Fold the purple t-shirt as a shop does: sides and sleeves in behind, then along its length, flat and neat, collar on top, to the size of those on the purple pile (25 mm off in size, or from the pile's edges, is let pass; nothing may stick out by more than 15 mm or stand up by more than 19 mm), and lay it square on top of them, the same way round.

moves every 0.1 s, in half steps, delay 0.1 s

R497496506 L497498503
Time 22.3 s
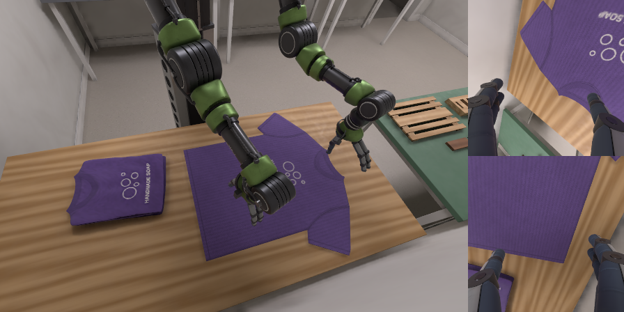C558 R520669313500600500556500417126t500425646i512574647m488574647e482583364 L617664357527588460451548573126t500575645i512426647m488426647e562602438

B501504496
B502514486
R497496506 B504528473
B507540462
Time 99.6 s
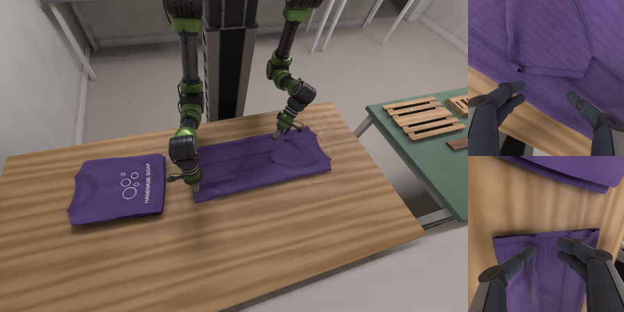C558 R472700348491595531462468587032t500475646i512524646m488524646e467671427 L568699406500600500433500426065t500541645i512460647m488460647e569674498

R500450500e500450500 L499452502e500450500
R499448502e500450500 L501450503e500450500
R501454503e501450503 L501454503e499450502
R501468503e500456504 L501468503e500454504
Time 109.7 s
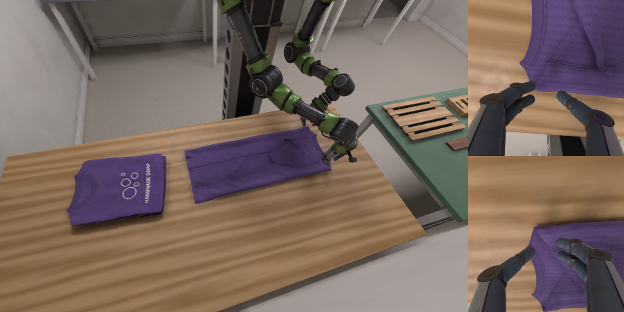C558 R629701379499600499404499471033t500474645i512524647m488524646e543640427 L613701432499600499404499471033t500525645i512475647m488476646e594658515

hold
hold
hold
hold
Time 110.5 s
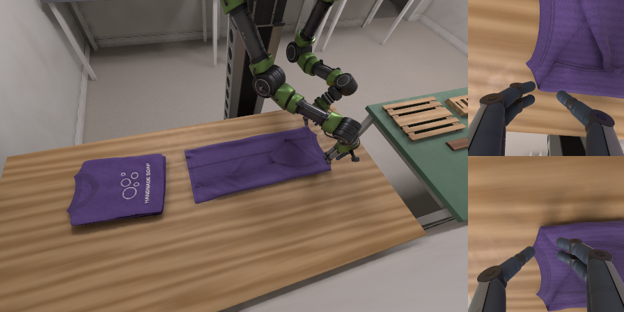C558 R629701379499600500404499471033t500474645i512524647m488524646e544640428 L613701432500600499404500471033t500525645i512475647m488476646e595658516

hold
hold
hold
hold
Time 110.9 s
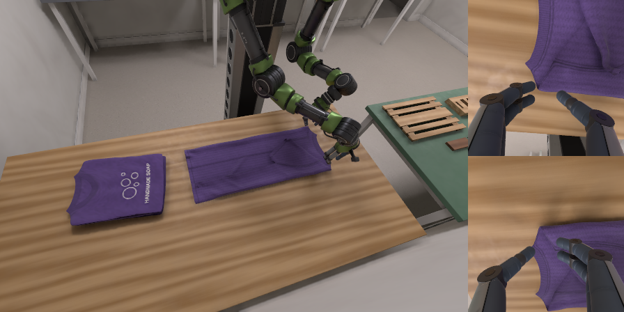C558 R628701379500600500404500471033t500474645i512524647m488524646e544640428 L612701432500600499404500471033t500525645i512475647m488476646e595658516

R497502501 L499502502
R497504501 L497506501
R496510500 L496510500
R496512500499500502500 L496514500499500502500
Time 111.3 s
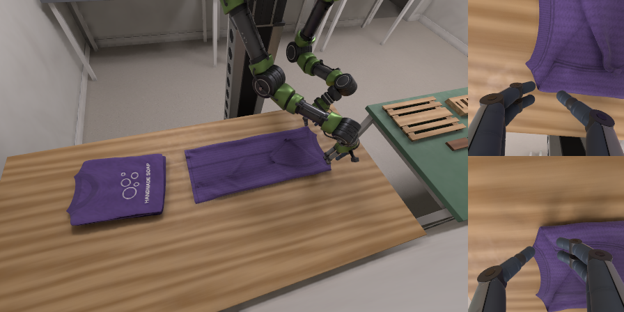C558 R628702379500600500404499471033t500474645i512524647m488524646e544640428 L612702432500600499404500471033t500525645i512475647m488476646e595658516

R493518501 L496518500
R493522501499500502500 L496522498499500502500
R493524501499500502500 L496524500499500502500
R494524499499500502500 L496524500499500502500
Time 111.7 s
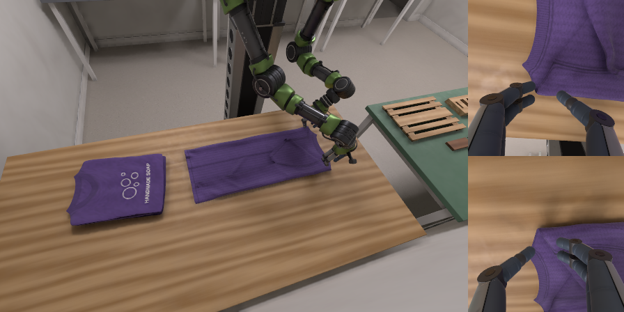C558 R627706379498600499404498471033t500474645i512524647m488524646e544640427 L612706431499600499404498471033t500525645i512475647m488476646e595658516

R494522499499500502500 L496524500498500504500
R494522499499500502500 L496524498
R494524499499500502500 L496524498
R496524500498500504500 L496524498499500502500
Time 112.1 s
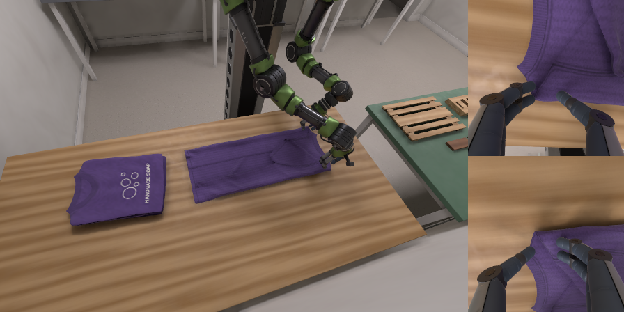C558 R627711378497600499404497471033t500474645i512524647m488524646e545639427 L612711431497600498404496471033t500525645i512475647m488476646e594658516

R495520502 L496522500
R495518502499500502500 L496518500501500503500
R496514500 L497514501
R496510500 L497510501499500502500
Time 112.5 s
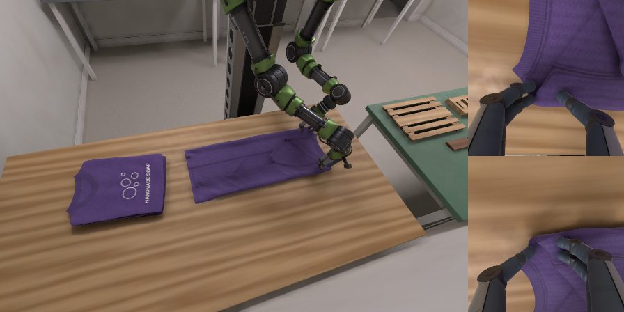C558 R626714378495600498405495471033t500474645i512524646m488524646e546638426 L611714431495600499405495471033t500525645i512475647m488476646e595658515

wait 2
Lm500500501
hold
Rm500501501 Lt500501501
Rt500504500i500496500m500497500 Lt500497500i500503500m500503500
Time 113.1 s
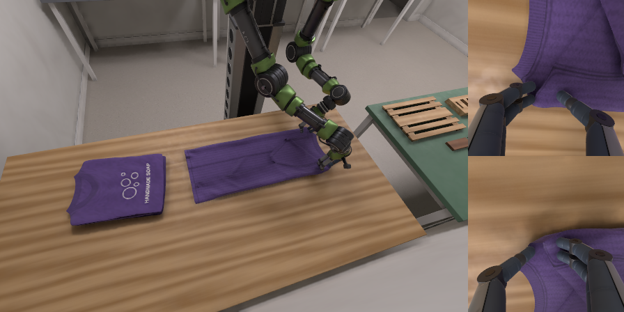C558 R626715378495600498405495471033t500474645i512524646m488524646e546638426 L611715431495600498405495471033t500525645i512476646m488476646e595658515

R493504501m500496500 L494506499t500496500i500504500m500505500
R491506500t500504500i500496500m500496500 L492506498t500495500
R491506500t500504500i500496500m500496500 L491506500t500495500i500504500m500504500
R491506500t500504500i500496500m500496500 L491506500t500496500i500504500m500504500
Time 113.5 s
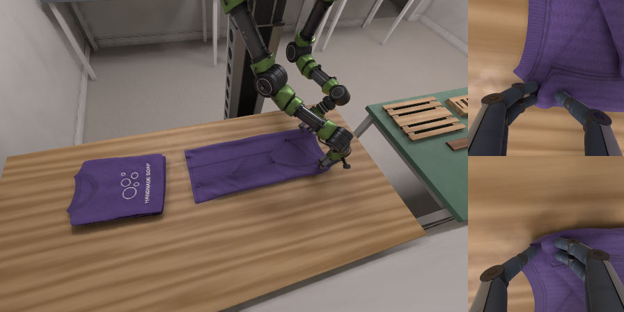C558 R625715378495600498404495471026t500478645i512521646m488521646e546638426 L610715430495600498405495471025t500521645i512479646m488480646e595658515

R491506500t500504500i500496500 Lt500495500m500504500
Rt500504501i500496501m500496501 L494506499i500503500m500504500
R493506501t500504501 Lt500496501i500503501m500504501
R493506501t500505500i500496500m500496500 L495506502t500496500m500504500
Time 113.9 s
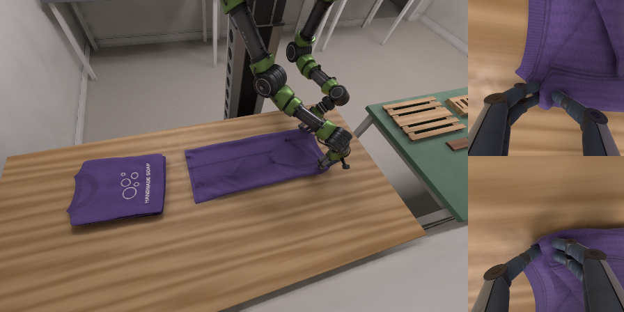C558 R625715377496600498404495471018t500482646i512517646m488517646e545638426 L609715430495600498405494471017t500517645i512482646m488484646e595658515

Rt500506499i500495500m500495500 L495506502t500495500i500504500m500504500
R495506502t500507499i500495500m500495500 Lt500494500i500505500m500505500
Ri500495500 Lt500497500i500505500
Rt500505500i500495500m500495500 Lt500501500i500504500m500505500
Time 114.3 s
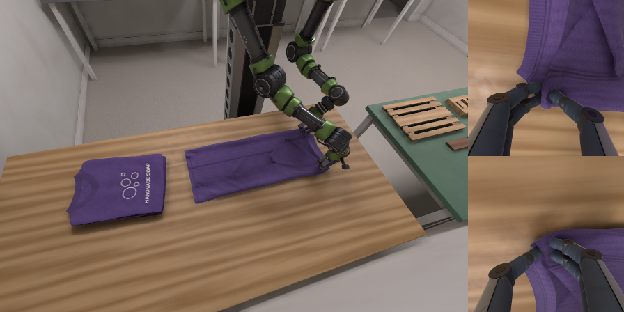C558 R624714377495600498404495471009t500488646i512513647m488514646e545639426 L609714430495600498405494471010t500514646i512485646m488488647e595658516

Rt500505500i500495500m500495500 Li500505500m500505500
Rt500506500i500494500m500495500 Li500505500m500506500
Rt500507499i500499499m500499499 Li500505500m500506500
Rt500508497i500493498m500494498 Li500505500m500506500
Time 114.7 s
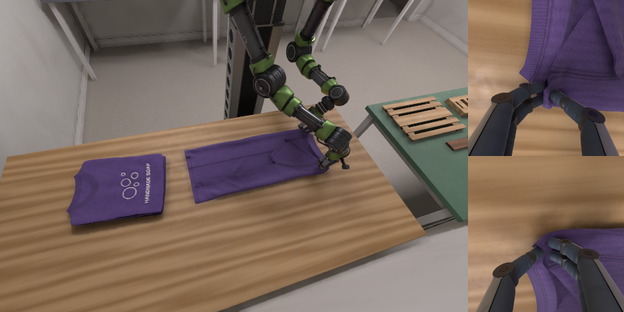C558 R624714377495600498404495471004t500490647i512512648m488512647e544639426 L609715430495600498405494471008t500515646i512488647m488492647e595658516

Rt500519489i500483492m500484493 Li500505500m500507499
Rt500528482i500474488m500475489 Li500506500m500502499
Rt500528480i500474486m500474487 Li500506500
Li500502499m500502499
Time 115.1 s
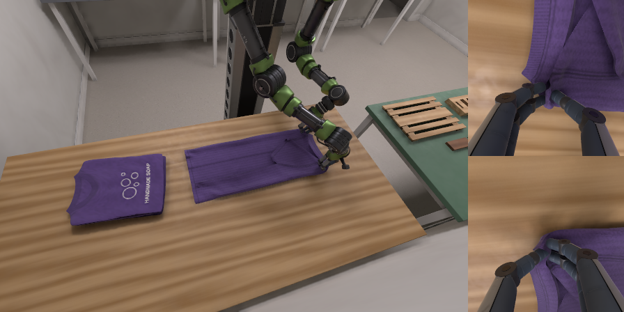C558 R624714377495600498404495471000t500497643i512508646m488509646e544639426 L609714430495600498405495471006t500516646i512493647m488494647e595658516

Rt500526482i500476487 Lt500487495i500509495m500512495
R498508504 Lt500476488i500518490m500521490
Lt500469481i500524486m500526485
hold
Lt500472483i500521488
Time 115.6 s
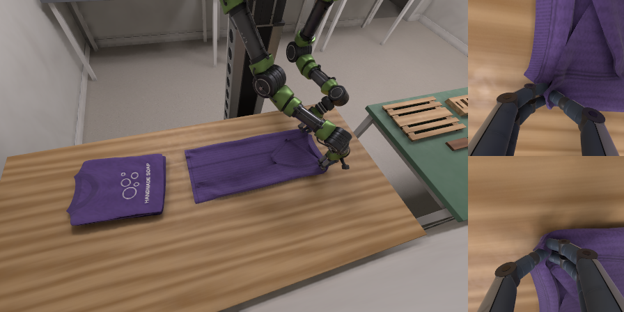C558 R624714377495600498404495471000t500497643i512508646m488509646e544639426 L609715430495600498405495471000t500513644i512495645m488496646e595658516

Lt500472484
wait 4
R496502503 L497500501501500498500
R495498504502500496500 L495494502502500496500
R495490502503500495500 L493486501501500494500
R491480500502500492500 L491478500502500492500
R488472498504500489500 L487470499503500490500
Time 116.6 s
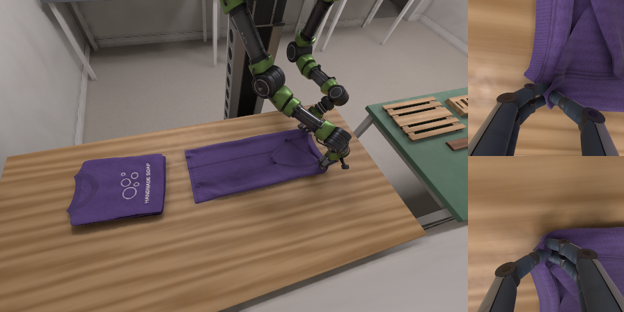C558 R624714377497600499404496471000t500497643i512508646m488509646e543640426 L609714430497600499404496471000t500512644i512495645m488496646e595658516

R481466497505500487500 L482466499504500489500
R479464493504500484500 L479466497504500484500
R476464494505500482500 L475466495506500481500
R474468493507500479500 L473466492505500478500
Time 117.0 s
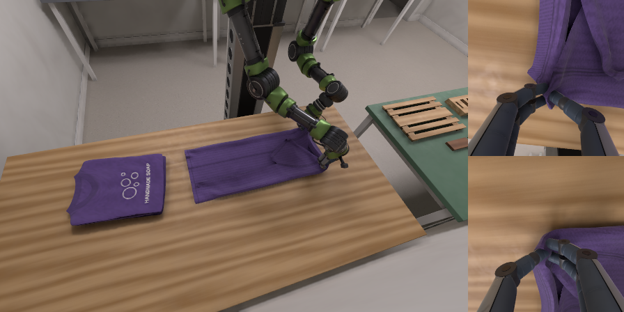C558 R621708376504600501404504471000t500497643i512508646m488509646e538643428 L606708429504600501404504471000t500512644i512496645m488496647e598658517

R472470493508500477500 L470470492507500479500
R468472492505500478500 L468472492507500479500
R466476491505500478500 L465476492507500479500
R464480491507500479500 L464478491505500478500
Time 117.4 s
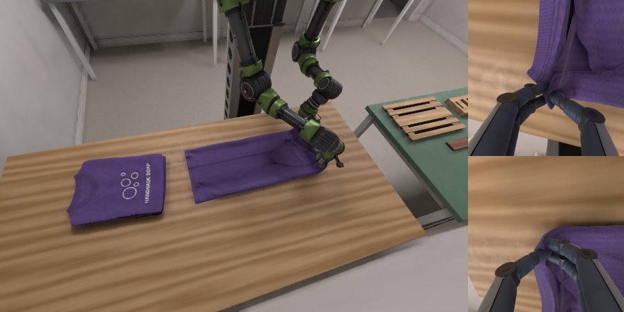C558 R616702374519598506406520471000t500497643i512508646m488509646e529648430 L601702428520598506406520471000t500512644i512495645m488495647e603659514

R462482490508500477500 L462482490505500478500
R460486489508500477500 L462486490507500479500
R460488489506500476500 L460488489508500477500
R460492489506500476500 L460492489508500477500
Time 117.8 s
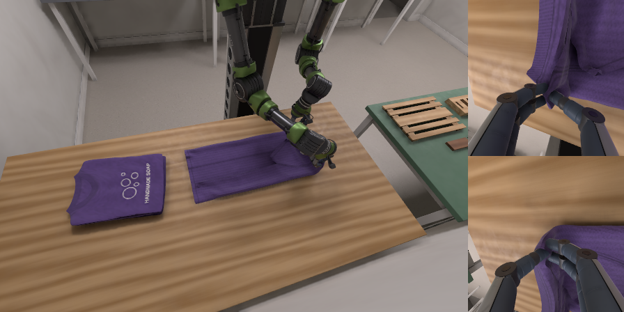C558 R610699373533594510410535473000t500497643i512508646m488509646e522651431 L595699426533594510410535473000t500512644i512495645m488495647e605660507

R458494488505500478500 L457494490505500478500
R458494488507500479500 L457494490504500480500
R460494489506500481500 L459494491506500481500
R465496492505500482500 L466496491507500483500
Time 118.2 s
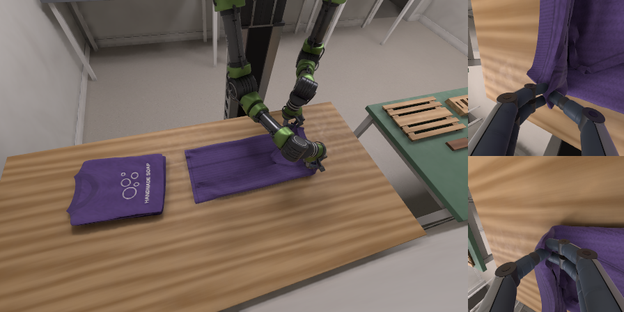C558 R604698371545588513415547474000t500497643i512508646m488509646e518652432 L588698424545588513415547474000t500512644i512495645m488495647e605660501

R470498492504500484500 L470498492505500487500
R478498495504500489500 L478500495503500490500
R484500496504500493500 L483500498502500492500
R491500500
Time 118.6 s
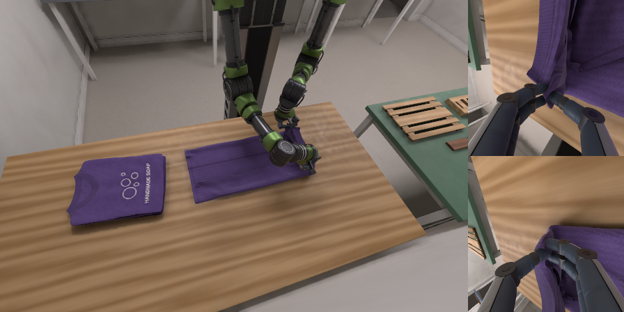C558 R598697369554583516421556476000t500497643i512508646m488509646e514653432 L583697422553583516420555476000t500512643i512495645m488495647e602660494

hold
L499500502
hold
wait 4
R501500503
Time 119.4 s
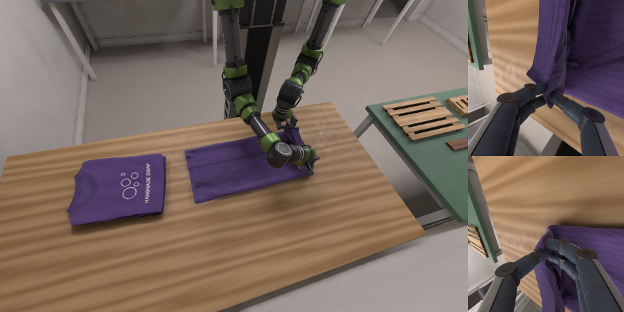C558 R597698369555582517421557476000t500497643i512508646m488509646e514653432 L582697422555582517421557476000t500512643i512495645m488495647e602660493

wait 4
B500493500
B500481500
L495498502 B499468500
R489498499499500497500 B499456500
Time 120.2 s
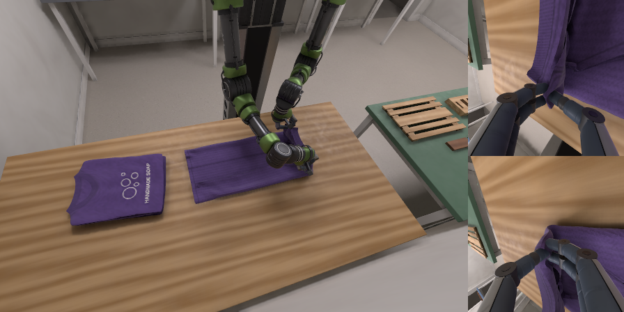C558 R593698368554582517421557476000t500497643i512508646m488509646e507653430 L578698421554583517421557476000t500512643i512495645m488495647e594660491

B499447500
B499443501
B499441501
R503498502 B499443500
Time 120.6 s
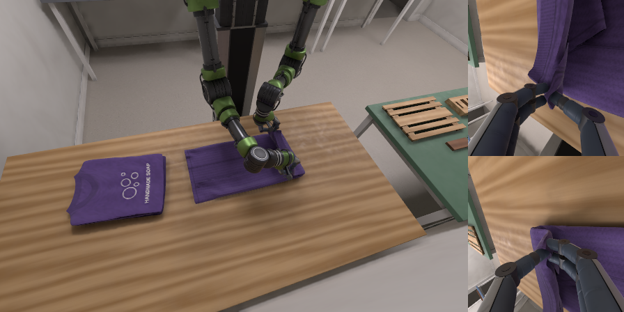C558 R569698361555582517422558476000t500497643i512508646m488509646e483653423 L554697414555582517422557476000t500512643i512495645m488495647e571660484

B499448500
B499455500
B499465500
B499477500
